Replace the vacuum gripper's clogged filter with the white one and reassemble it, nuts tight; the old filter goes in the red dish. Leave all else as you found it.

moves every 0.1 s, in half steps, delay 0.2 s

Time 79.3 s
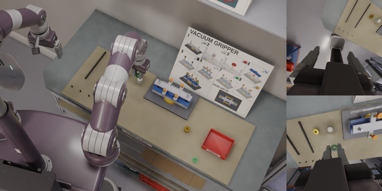C562 R499877475501600500587499451023e491763432 L415818464500600500597500475094e393720411

R473592502
R491592498
R498578496
R500560497
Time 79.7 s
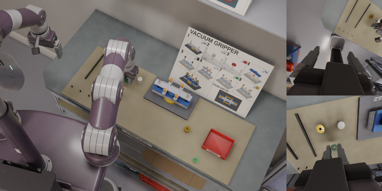C562 R494894475500600499587499451023e488779437 L415818464500600500597500475094e393720411

R500538497
R500520497
hold
hold
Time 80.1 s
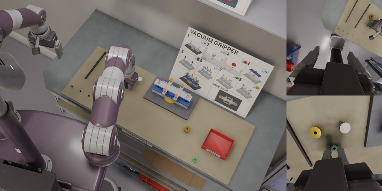C562 R494904475501600500587500451023e488788438 L415818464500600500597500475094e393720411

R500504497
hold
R500498500
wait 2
R500498497
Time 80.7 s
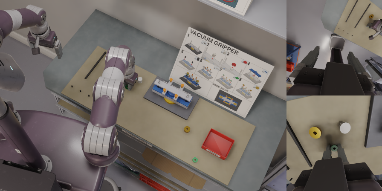C562 R494903476501600500587500451023e488788438 L415818464500600500597500475094e393720411

R500498497500500500511
hold
hold
hold
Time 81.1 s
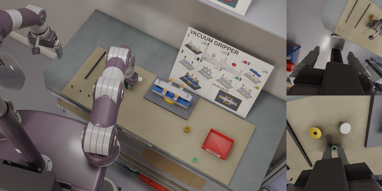C562 R494903476500600500587499451034e488788438 L415818464500600500597500475094e393720411

R500496497
R500476497500506500500
R500448497500514500500
R501422496500530500500
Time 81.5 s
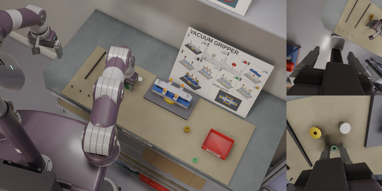C562 R494900475500600500586500448034e488786438 L415818464500600500597500475094e393720411

R502406497500546500500
R518402494500558500500
R536408487500566500506
R561430482499568502500
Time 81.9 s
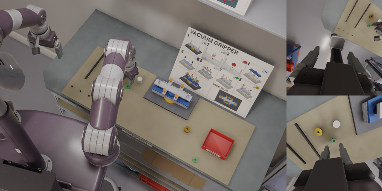C562 R497880475501600501561500421034e489769435 L415818464500600500597500475094e393720411

R583456476497568500500
R595478473497562500500
R600492474500556500500
R599498472498554499500
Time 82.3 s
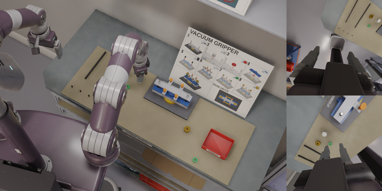C562 R512872470500600500521500402040e499761429 L415818464500600500597500475094e393720411

R599498472498552499500
R599500472500548497500
R596504472500544497500
R578514475500546500500
